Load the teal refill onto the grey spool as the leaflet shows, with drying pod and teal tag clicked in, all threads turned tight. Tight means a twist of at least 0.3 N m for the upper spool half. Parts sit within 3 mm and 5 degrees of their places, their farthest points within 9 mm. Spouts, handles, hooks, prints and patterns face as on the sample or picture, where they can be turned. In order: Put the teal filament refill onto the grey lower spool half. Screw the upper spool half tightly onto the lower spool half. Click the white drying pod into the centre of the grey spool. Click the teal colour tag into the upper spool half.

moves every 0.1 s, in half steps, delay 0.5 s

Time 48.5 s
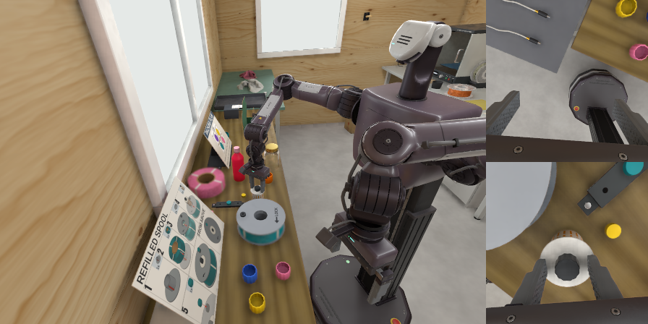C532 R507685479500600500422500562048e545584534 L550621329500600500470500596110e625540328

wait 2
R503484499e497488493
R501468498
R503448492
R503432483500502500500
R504426463
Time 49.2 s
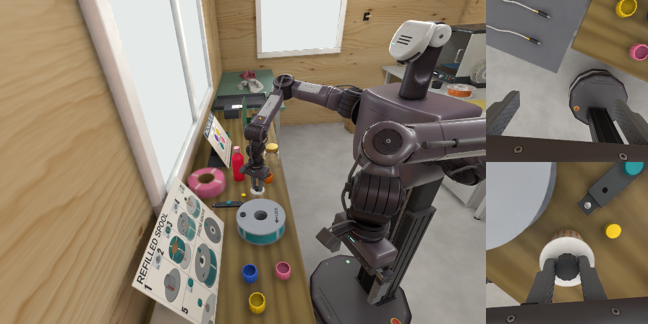C532 R507685479500600500422500562027e545584534 L550621329500600500470500596110e625540328

R504434441500502500500
R501456423500504500500e467466437
R501478411e463462420
R503492408500502500500e463478416
R505500409500502500500e467494418
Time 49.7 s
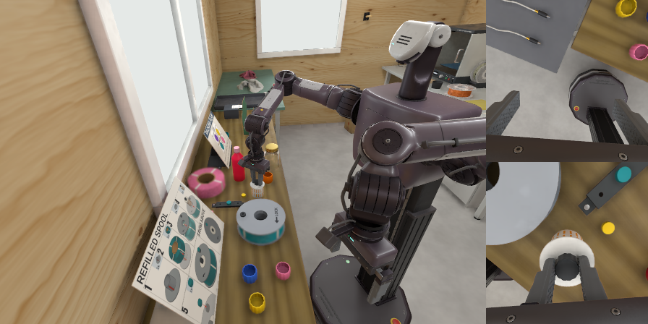C532 R507673476500600500423500563027e546580534 L550621329500600500470500596110e625540328

R505502416500502500500
R503502427499502502500
R503504450
R502504471
R503502488
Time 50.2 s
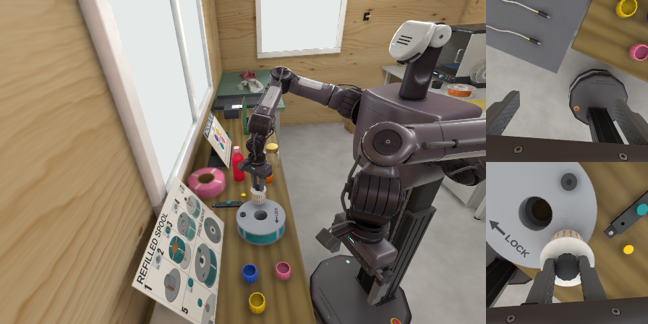C532 R507665453500600500424500565027e538572518 L549621329500600500470500595110e625540328

hold
hold
hold
hold
hold
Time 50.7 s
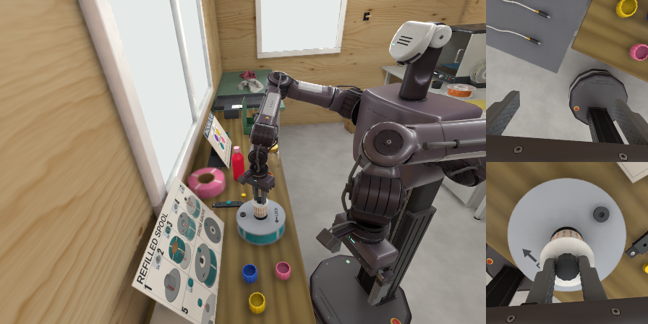C532 R507666437500600500425500566027e533573503 L550621329500600500470500596110e625540328

R501496503
hold
R501498503
hold
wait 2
R503504502
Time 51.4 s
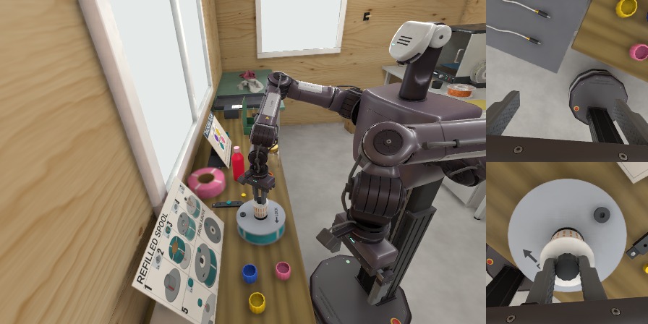C532 R507666438500600500425500566027e533573503 L550621329500600500470500596110e625540328

R503510502
R503514502
R503514502
R502520504
R501528503
R502534501
R503538499e494516487
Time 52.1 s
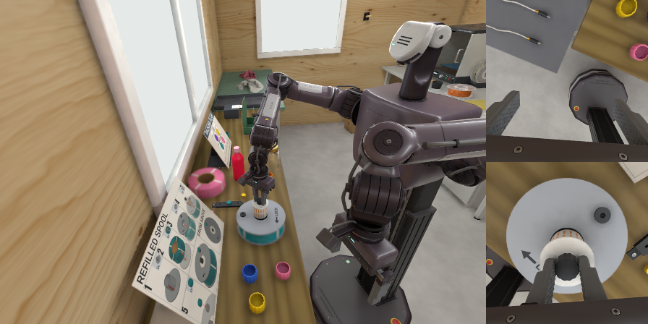C532 R507668438500600500425500566027e533573503 L550621329500600500470500596110e625540328

R502538501500502500500e494518487
R501536503e495520490
R504536505e496518488
R504534505
R505542508
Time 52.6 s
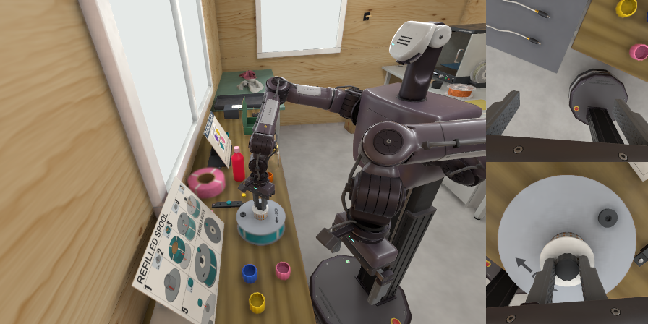C532 R508676438500600500425500566027e532577502 L550621329500600500470500596110e625540328

R505548510500500496500
R505540510
R509536513
hold
hold
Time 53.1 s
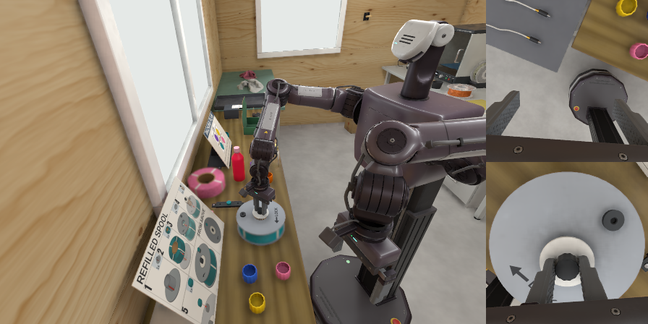C532 R508682438498600500425499567027e531579500 L551621329500600500470500595110e625540328

hold
R506526509
R506514506
R505504503500500500500
R503494502
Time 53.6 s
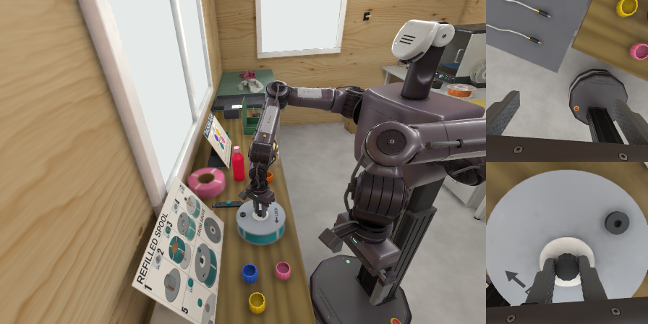C532 R507684438500600500425500566027e531582500 L550621329500600500470500595110e625540328

R502492501
hold
hold
hold
R503498502
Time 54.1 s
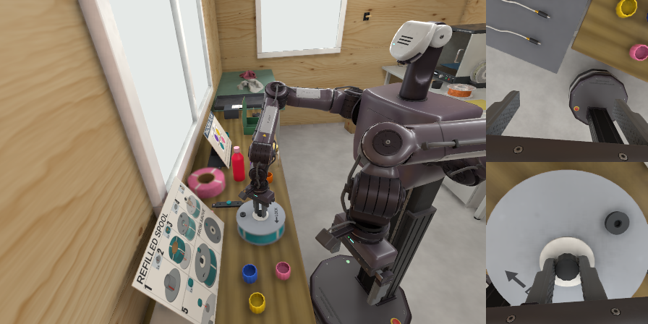C532 R507684438500600500425500566027e531582500 L549621329500600500470500596110e625540328

hold
hold
hold
R503498502500500500514
hold
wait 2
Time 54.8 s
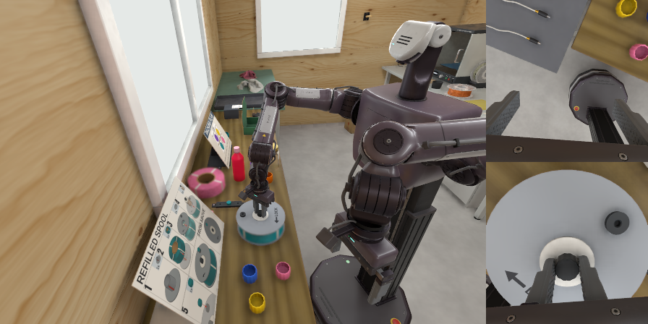C532 R507684438500600500425500566027e531582500 L550621329500600500470500596110e625540328

hold
hold
hold
hold
hold
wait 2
